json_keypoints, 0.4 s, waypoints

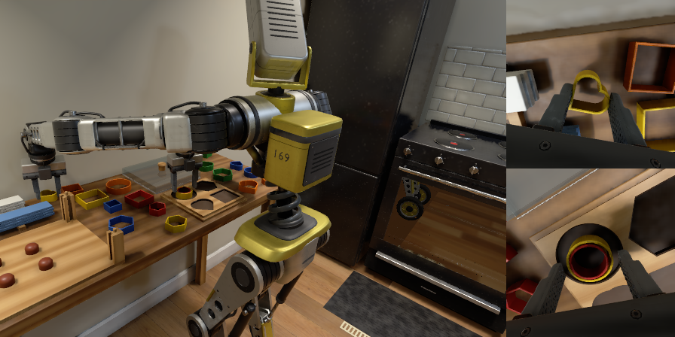R 362 33 49, 0 -1 -100, -20 -98 1, 65. L 583 391 40, 10 -3 -99, -28 -96 0, 44. Base. Camera -483 687 588, 59 -71 -39, -74 -67 10
{"right": {"points": [361.8, 34.0, 168.6, 370.7, 75.0, 48.3, 353.3, -8.5, 48.8]}, "left": {"points": [571.0, 395.0, 159.3, 574.5, 360.9, 40.0, 592.4, 421.9, 40.0]}, "base": [0.0, 0.0, 0.000]}

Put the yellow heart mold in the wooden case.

{"right": {"points": [351.5, -7.1, 194.9, 359.8, 33.9, 74.7, 341.0, -48.9, 75.2]}, "left": {"points": [526.7, 340.6, 194.7, 535.8, 309.7, 75.4, 543.9, 368.5, 75.5]}, "base": [-0.2, 0.0, 0.000]}
